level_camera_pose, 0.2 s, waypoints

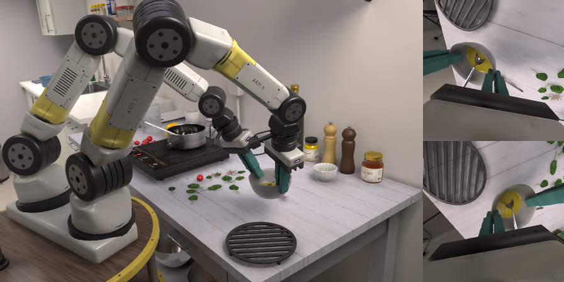R 166 463 947, 1 96 29, -44 -25 86, 5. L 109 461 1045, 46 89 5, -55 24 80, 7. Camera 577, -2 32 95, 100 6 0
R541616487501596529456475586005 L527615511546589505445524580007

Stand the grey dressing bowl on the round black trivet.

R538616476503596527458476588000 L524616501546589504447524581000
